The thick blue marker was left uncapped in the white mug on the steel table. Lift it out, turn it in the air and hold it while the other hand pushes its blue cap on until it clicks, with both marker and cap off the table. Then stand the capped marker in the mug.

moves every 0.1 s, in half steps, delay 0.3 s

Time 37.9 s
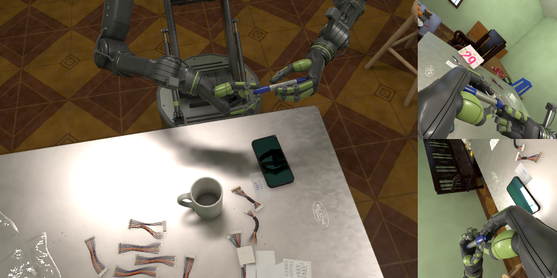C560 R520685388596477515527570434008t515537625i523560625m507559626r490542556l478541551e418710447 L535683392405512473473501596019t515470624i524436626m506436625r490459566l479461559e604702494

L495496506500494498500e506494505
hold
hold
Lt500496501i500506500m500505500
hold
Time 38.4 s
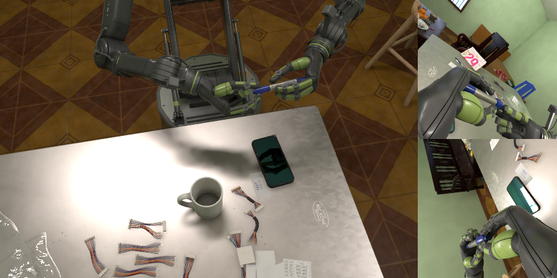C560 R520685388596477515527570434008t515537625i523560625m507559626r490542556l478541551e418710447 L535683392406513468468501595019t515470624i524436626m506436625r490460566l479461560e604701495

Lt500496500i500507499m500506499
Lt500494500i500507500m500506500
Lt500498500i500503500m500505500
Lt500496499i499501499m500500499
L498498502t501491497i498502498m500502498r500500498l500499498
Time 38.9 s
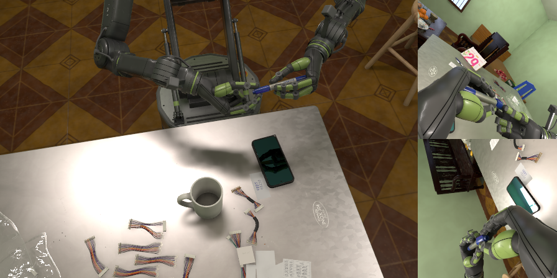C560 R520685388596477515527570434008t515537625i523560625m507559626r490542556l478541551e418710447 L535683392406513468468501595009t515466625i524443626m506442625r490460566l479461560e604701495

Lt501487495i498505497m500504497r500500497l501500497
Ll501499497
Lr500500497l501499497
Lt501490497r500500497
Lr500500497l500500498
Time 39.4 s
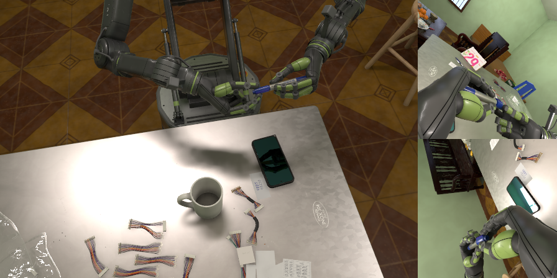C560 R520685388596477515527570434008t515537625i523560625m507559626r490542556l478541551e418710447 L535683392406513468468501595007t515464624i524443625m507442625r490460563l479461557e604701495

Lr500500497l500500498
R498498500500500502500t501513496i499495499m499492497r500501500 Lt501488496i499507498m499506497l500500498
R498494500497496510500t501515495i499494498m499491496 Lt501487496r500499497l500499498
R498490500494492515500i499493498 Ll500499498
R504492500497494512500
R508496503 Lr499499499l500499499
